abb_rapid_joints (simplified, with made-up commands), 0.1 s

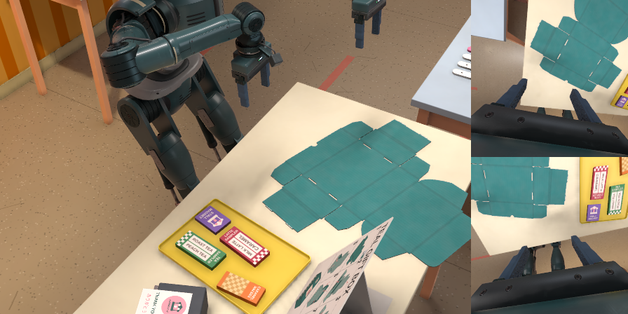R joints 118 51 -99 115 -70 90 -115, 398 -189 306, 5 6 -100, -3 -100 -6, 84. L joints 115 32 -104 79 108 -88 42, 545 165 325, 11 -5 -99, -7 -100 4, 85. Torso joints 376. Base. Camera 1030 -1201 1179, -42 61 -68, 84 55 -3
T_ROB_R: MoveAbsJ [117.8,51.4,-99.4,115.5,-70.3,89.8,-114.8], v10, fine, tool0;
T_ROB_R: g_MoveTo 83.6;
T_ROB_L: MoveAbsJ [115.3,31.7,-103.8,79.2,108.5,-87.6,41.9], v10, fine, tool0;
T_ROB_L: g_MoveTo 85.4;
Set_torso [376.4];
Set_base [0.0,0.0,0.0];

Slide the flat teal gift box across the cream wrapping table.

T_ROB_R: MoveAbsJ [113.4,47.7,-101.7,111.7,-75.8,81.3,-114.2], v300, fine, tool0;
T_ROB_R: g_MoveTo 48.1;
T_ROB_L: MoveAbsJ [110.7,32.8,-105.3,81.0,103.1,-76.4,39.2], v300, fine, tool0;
T_ROB_L: g_MoveTo 49.9;
Set_torso [377.9];
Set_base [-0.2,-0.1,0.0];
